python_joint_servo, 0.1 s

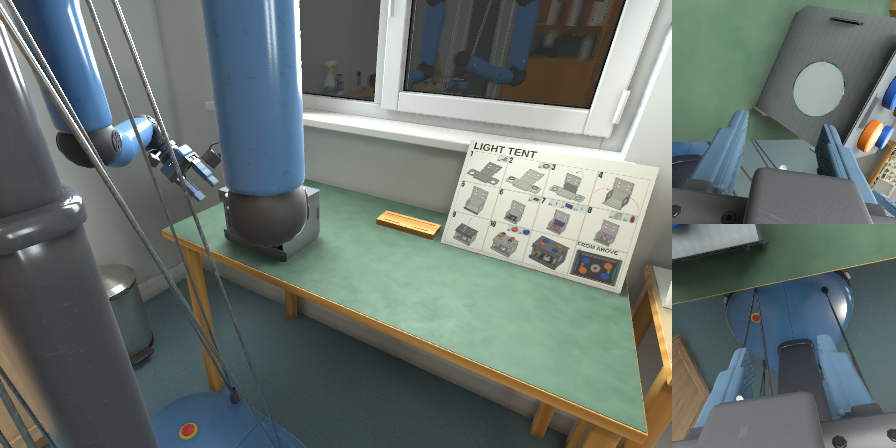R joints -48 -11 122 0 -110 48, 268 -11 191, 1 0 -100, -1 -100 0, 56. L joints 43 -4 92 42 -104 -18, 376 290 128, 25 -66 -71, 25 -66 71, 60. Torso joints 767. Base. Camera -240 -523 528, 75 47 -47, 53 -84 2
right.servo_j([-0.834, -0.195, 2.122, -0.008, -1.919, 0.836])
right.gripper.move(0.056)
left.servo_j([0.746, -0.070, 1.598, 0.741, -1.809, -0.313])
left.gripper.move(0.060)
torso.move(0.767)
base.move(0.000, 0.000, 0.000)

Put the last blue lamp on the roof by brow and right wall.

finish()
